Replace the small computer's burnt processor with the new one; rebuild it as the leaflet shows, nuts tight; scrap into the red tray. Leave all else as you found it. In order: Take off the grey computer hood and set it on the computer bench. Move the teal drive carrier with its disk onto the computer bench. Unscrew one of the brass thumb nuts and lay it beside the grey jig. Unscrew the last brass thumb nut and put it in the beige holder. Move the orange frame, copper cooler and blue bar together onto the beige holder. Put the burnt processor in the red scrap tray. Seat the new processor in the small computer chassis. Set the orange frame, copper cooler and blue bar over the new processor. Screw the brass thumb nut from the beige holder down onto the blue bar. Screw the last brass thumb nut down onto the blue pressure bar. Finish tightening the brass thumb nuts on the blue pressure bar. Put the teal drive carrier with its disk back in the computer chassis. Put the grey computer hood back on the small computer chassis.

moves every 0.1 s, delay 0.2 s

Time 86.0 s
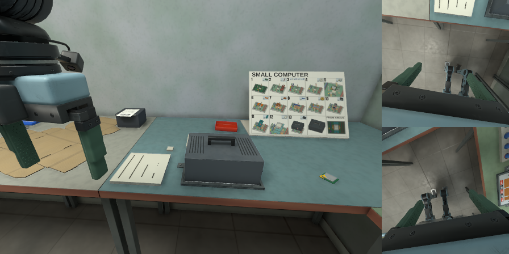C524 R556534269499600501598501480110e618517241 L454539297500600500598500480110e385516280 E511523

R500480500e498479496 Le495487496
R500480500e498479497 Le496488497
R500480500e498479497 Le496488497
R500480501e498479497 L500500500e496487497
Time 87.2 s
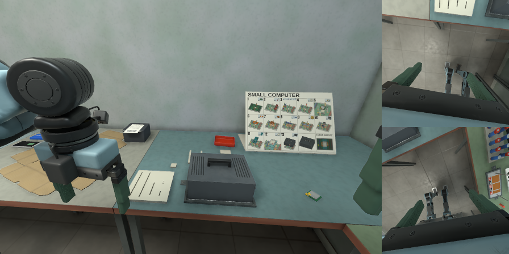C524 R558535276499600501598501480110e618517244 L455563304500600500598500480110e382526284 E511523

hold
hold
hold
B501500499
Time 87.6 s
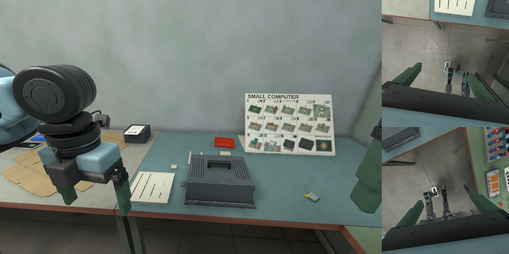C524 R558536277499600500598501480110e618518245 L455566305501600500598500480110e382528284 E511523

B508501492
B519503479
B532504465
B544505453
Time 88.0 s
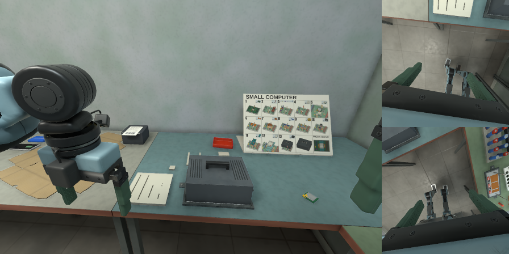C524 R558536277499600501598501480110e618518246 L455565305501600501598500480110e382528285 E511523

B553506444
B559507438
B562507434
B562506434
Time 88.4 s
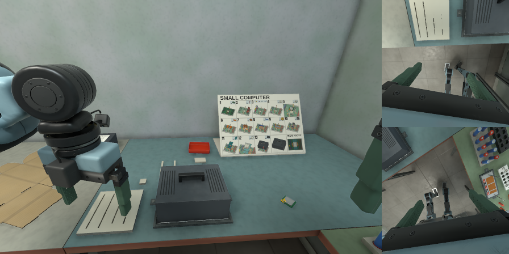C524 R558536277499600501598501480110e617518245 L455565305501600500598500480110e380528278 E511523

B559505437
B553505443
B544505452
B534504463
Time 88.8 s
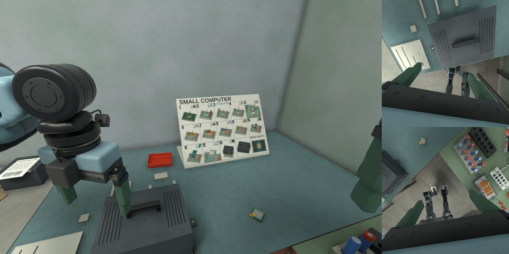C524 R558536277499600500598501480110e617518244 L455566304500600500598500480110e380528278 E511523

B522503476
B509501490
hold
hold
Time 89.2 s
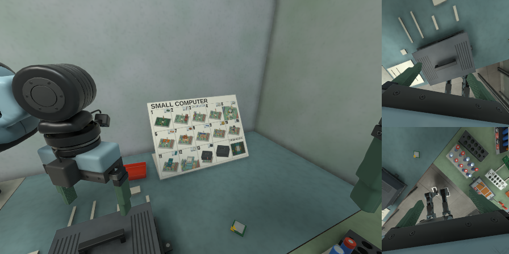C524 R558536277499600500598501480110e618518244 L455566304500600500598500480110e382528282 E511523

hold
hold
hold
hold
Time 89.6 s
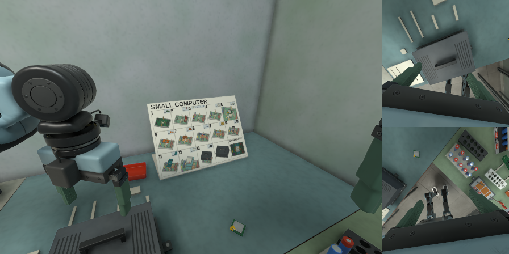C524 R558536277499600500598501480110e618518245 L455565305501600500598500480110e382528285 E511523

hold
E507507
E529528
E561559
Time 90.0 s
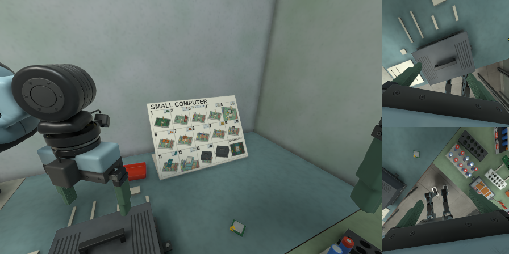C524 R558536277499600500598501480110e618518245 L455565304501600500598500480110e382528284 E511523

E590586
E602599
E594590
E566563
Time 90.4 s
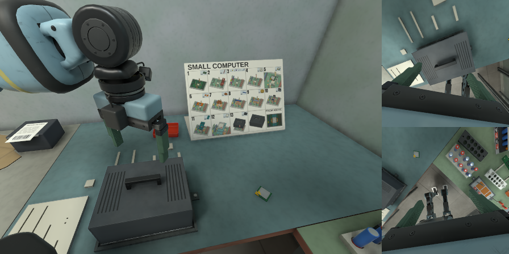C538 R569530261499600501589501455110e619512214 L477560315501600500589500454110e401522314 E527538

hold
hold
hold
hold
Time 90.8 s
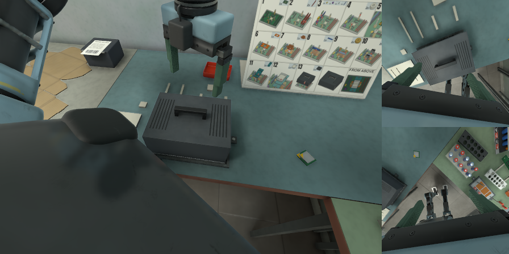C553 R575524244500600501574501432110e611506185 L502554320501600500573500432110e429516341 E542553

hold
hold
L500500500500503500460
L499500499500507501460
L499500498500512501460
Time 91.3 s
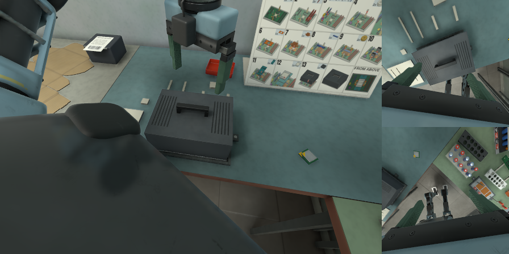C554 R575524243500600501573501431110e610506184 L503554320501600500572500431110e430516342 E543554

L499500498500518500460
L499500497500524500462
L498500496500529500500
L498500496500531500500e499503501
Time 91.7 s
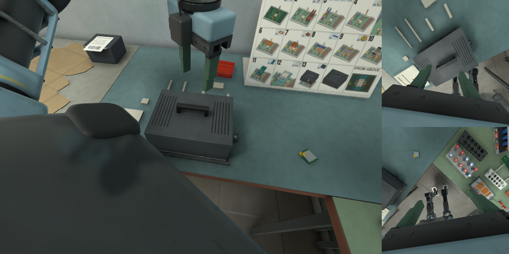C554 R575524243500600501573501431110e610506184 L503554320500600500555500416058e431517342 E543554

L498501496500531500500e499503501
L498506496500531500500e499504501
L498512497500529500500
L498521498499521500500
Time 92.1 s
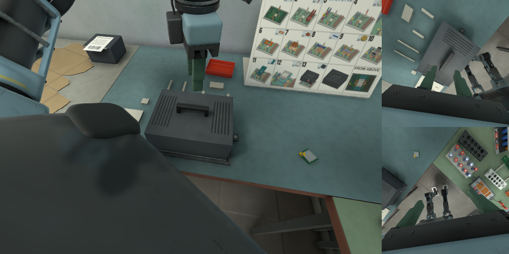C554 R575524243500600501573501431110e610506184 L502554318500600500517500402042e431518343 E543554

L499527499500512500500
L499522499500506500500
L500513499
L500506500
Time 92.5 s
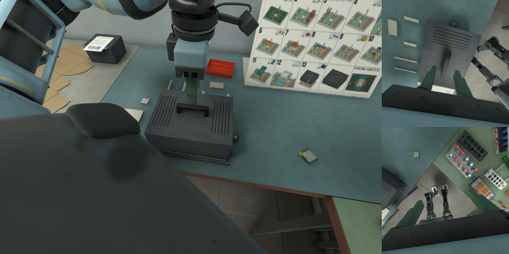C554 R575524243500600501573501431110e610506183 L501564317500600500484500401042e430523343 E543554

hold
hold
hold
L500504499
L500510499
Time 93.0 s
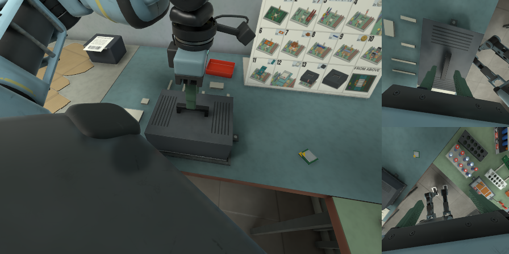C554 R575524243500600501573501431110e610506184 L501566317500600500483500401042e430525344 E543554

L500517500
L500520500
L500518500
L499512500
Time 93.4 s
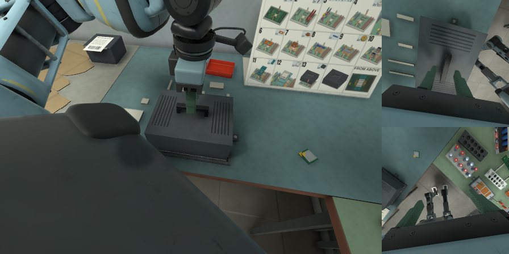C554 R575524243500600501573501431110e610506184 L501571317500600500483500401042e429527344 E543554

hold
L500501500
hold
hold
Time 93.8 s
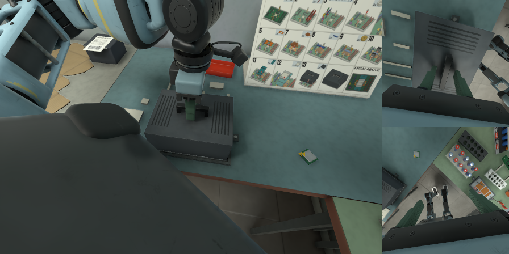C554 R575524243500600501573501431110e610506184 L501576317500600500483500401042e429530344 E543554

L500500500500500500493
hold
L500500500500500500493
hold
L500500500500500500493
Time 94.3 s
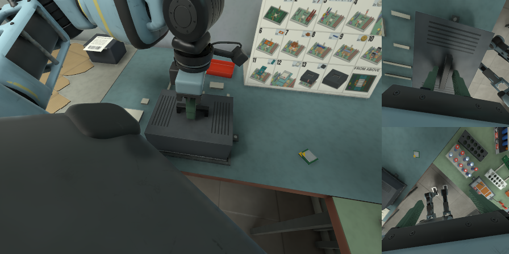C554 R575524243500600501573501431110e610506184 L501576317500600500483500401028e429530344 E543554

hold
L500500500500500500493
hold
L500500500500500500495
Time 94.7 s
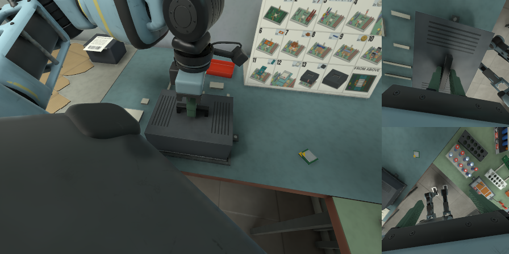C554 R575524243500600501573501431110e610506184 L501576317500600500483500401014e429530344 E543554

hold
L500500500500500500495
hold
L500497500
L500493500e500494499
L501485500e501491499
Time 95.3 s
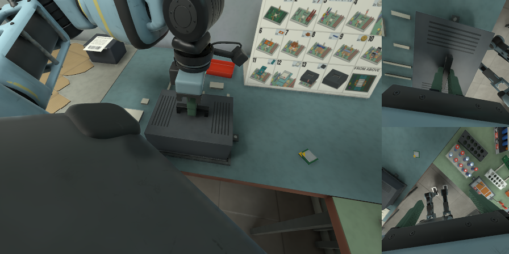C554 R575524243500600501573501431110e610506184 L501576317500600500483500401013e429530344 E543554

L501477499e501489499
L500466500e503486498
L500457500e504482497
L495457506e497483496
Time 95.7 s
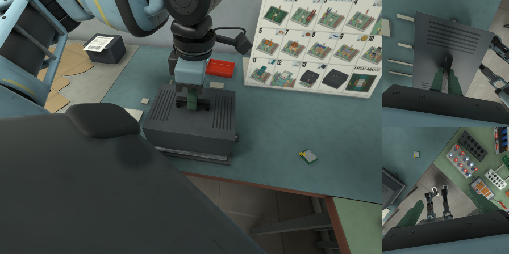C554 R575524243500600501573501431110e610506184 L501568317500600500483500401013e429526344 E543554

L485464516e485490495
L474476526e472499494
L467490532
L464497536
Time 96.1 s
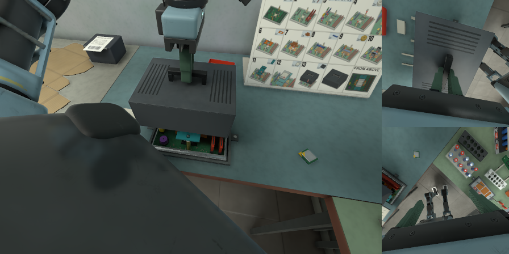C554 R575524243499600501573501431110e610506184 L497552321500600500483500402013e427520342 E543554

L464500536
L464500536
L464500536
L464499537
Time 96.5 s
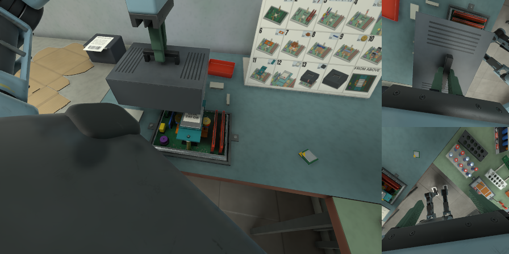C554 R575524243500600501573501431110e610506183 L483550335501600500483500402013e412525339 E543554

L464499537
L464499536e480501487
L464499536e481498487
L464500536e486500490
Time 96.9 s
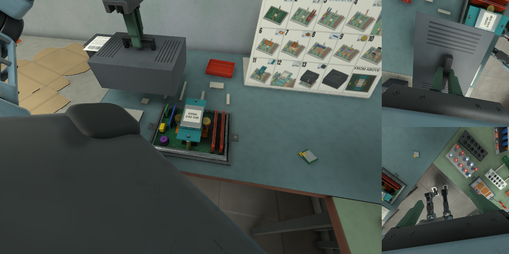C554 R575524243500600501573501431110e610506183 L465551353500600500483500402013e400531334 E543554

L465504537e489502492
L468513534
L472525529
L479535521
